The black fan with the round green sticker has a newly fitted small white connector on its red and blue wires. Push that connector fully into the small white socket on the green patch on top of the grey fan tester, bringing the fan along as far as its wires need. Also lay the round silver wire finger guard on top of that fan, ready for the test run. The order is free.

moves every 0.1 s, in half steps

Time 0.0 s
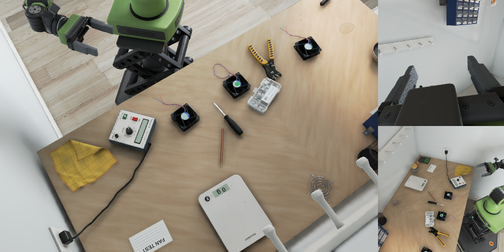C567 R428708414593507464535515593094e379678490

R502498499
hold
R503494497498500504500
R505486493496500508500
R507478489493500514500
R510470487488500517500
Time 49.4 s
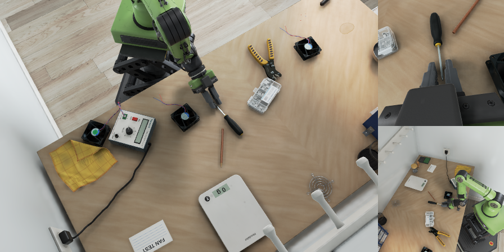C567 R518783393548557433419500442018e483689411

hold
hold
R498498501500500500482
hold
R498500501
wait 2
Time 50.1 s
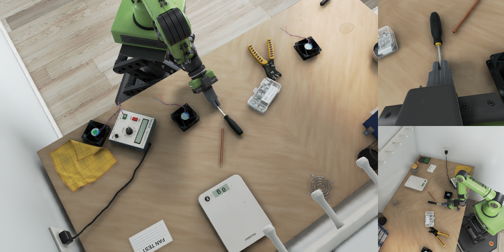C567 R518784393548557433419500442004e483690411

hold
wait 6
R498488501e508484509
R499476498e524468522
R505468493e549456543
R511468485e562454555
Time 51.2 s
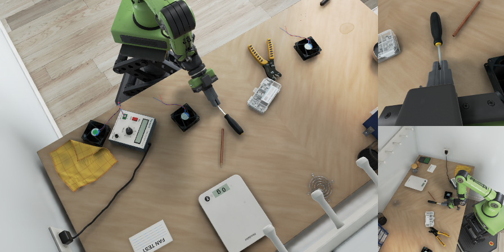C567 R518780392548558434419500441003e488684415

R515468480e561462558
R512470480e547468550
R507480486e524482529
Re508494509
hold
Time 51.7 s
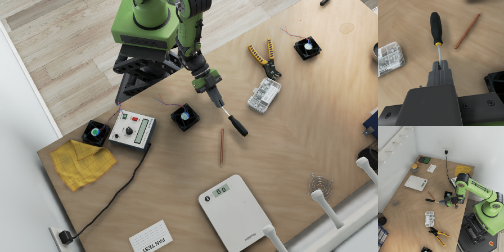C567 R521775389548557434419500442003e497677425

R498498501
hold
hold
R534494475501498502500
R572490448504494502500
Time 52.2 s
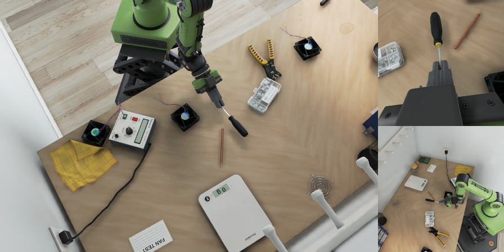C567 R521775388548558434419500442003e500677427

R591484435503494503500
R588484434503496503500
R587484436503496503500
R587486436504494502500
R584486438504494502500
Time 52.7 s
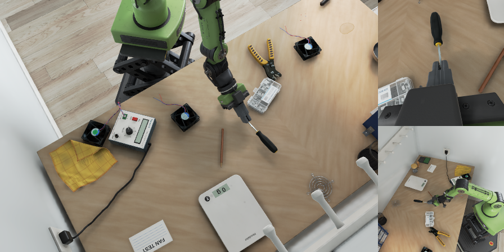C567 R546773370549562439422500437003e507678432

R581488441504494502500
R582490439504494505500
R584494435505496506500
R581496435508498506500
R572500440508498506500
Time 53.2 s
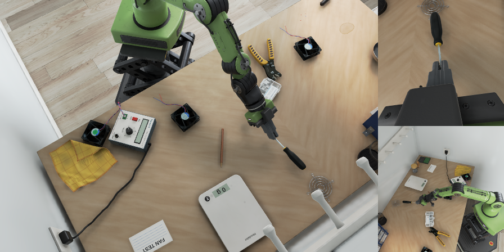C567 R568772353548568445425500434003e510691428

R556504451
R539506465501498502500
R523506478
R511504485
hold
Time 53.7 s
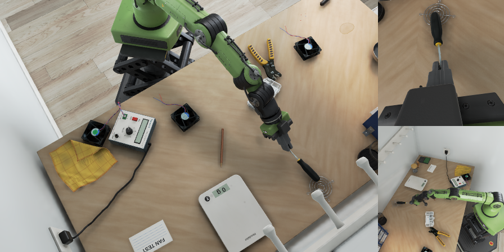C567 R577774345547571447426499433003e510710422

R500498500
hold
hold
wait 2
R500494503
hold
